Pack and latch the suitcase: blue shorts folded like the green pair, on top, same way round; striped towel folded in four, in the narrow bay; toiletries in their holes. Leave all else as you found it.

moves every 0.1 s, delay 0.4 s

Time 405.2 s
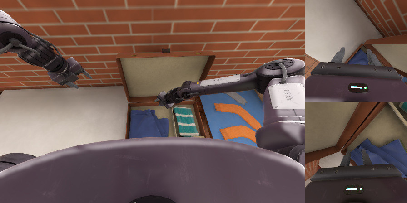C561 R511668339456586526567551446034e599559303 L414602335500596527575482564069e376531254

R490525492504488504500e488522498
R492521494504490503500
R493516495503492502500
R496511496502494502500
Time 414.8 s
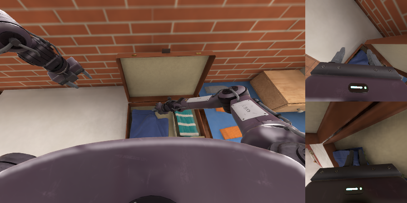C561 R506702339438577517574564480015e585587299 L414602335500596527575482564069e376531254

R511489498500500500508
R508487498
R506486497500500500506
R504485497
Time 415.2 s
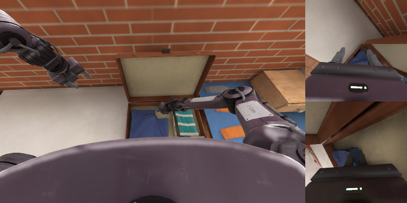C561 R511700339438577517574564480015e589585298 L414602335500596527575482564069e376531254

R504486497
R504486498
R503486498500500500504
R502487498
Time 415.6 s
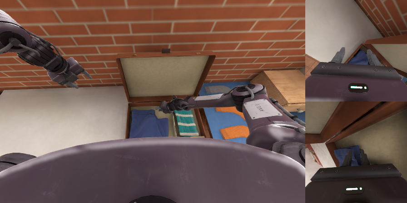C561 R513695338438577517574564480025e593582298 L414602335500596527575482564069e376531254

R501488497
R501491498
R501493499
hold
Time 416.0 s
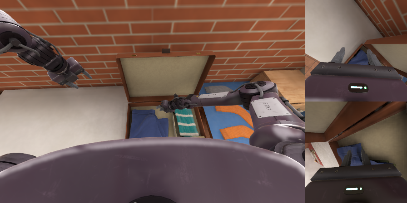C561 R514689338438577517574564480029e597577297 L414602335500596527575482564069e376531254

hold
hold
hold
R502491499499502500500
